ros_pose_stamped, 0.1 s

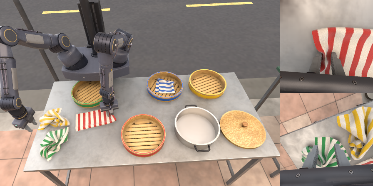R 520 -340 880, -1 0 -100, -96 28 1, 36. L 385 83 753, 1 -5 -100, 16 -99 5, 21. Base. Camera 1113 254 1796, -65 3 -76, 7 100 -2
right_pose: {position: {x: 0.5201, y: -0.3397, z: 0.8801}, orientation: {x: 0.599, y: -0.801, z: -0.001, w: 0.006}}
right_gripper: {position: 0.0364}
left_pose: {position: {x: 0.3855, y: 0.0834, z: 0.7532}, orientation: {x: 0.996, y: 0.080, z: 0.005, w: 0.027}}
left_gripper: {position: 0.0205}
base: {forward: 0.0000, left: 0.0000, turn_left: 0.000}

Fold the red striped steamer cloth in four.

right_pose: {position: {x: 0.5201, y: -0.3396, z: 0.8801}, orientation: {x: 0.599, y: -0.801, z: -0.001, w: 0.006}}
left_pose: {position: {x: 0.3855, y: 0.0810, z: 0.7517}, orientation: {x: 0.996, y: 0.080, z: 0.005, w: 0.026}}
left_gripper: {position: 0.0155}
base: {forward: -0.0002, left: 0.0001, turn_left: 0.000}
